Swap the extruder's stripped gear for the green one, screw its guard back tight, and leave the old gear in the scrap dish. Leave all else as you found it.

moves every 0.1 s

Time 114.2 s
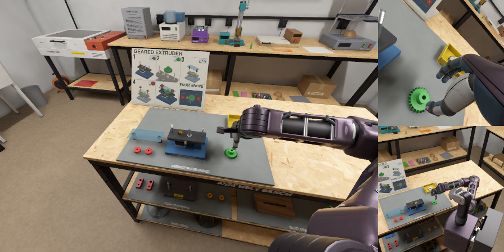C542 R542603342500600501518499598044t512511604i520567605m506568605r491534555l482533550e601553292 E476542

R497502496499499500500
R499500499
hold
R499500499t500501500m500499500
R500507499t501505500i500497500m500497500
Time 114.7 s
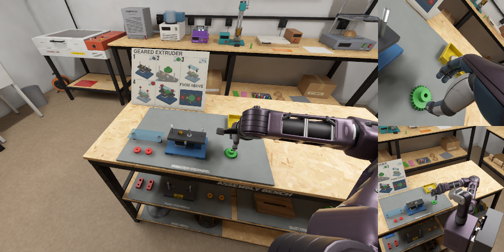C542 R542603342500600500517500599044t512511604i520567605m506568605r491534555l482533550e601553292 E476542

R500514499t500503500
R501519499t500506500m500497500
R500520499t500501500m500499500
R499517499t500499500
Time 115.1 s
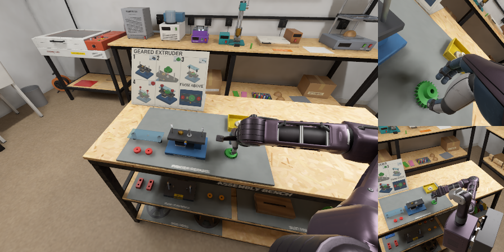C542 R543611342500600500517500599036t513516604i520565605m506565605r491534555l482533550e600555292 E476542

R499513499
hold
R499501500
hold
Rt500505500i500495500m500495500
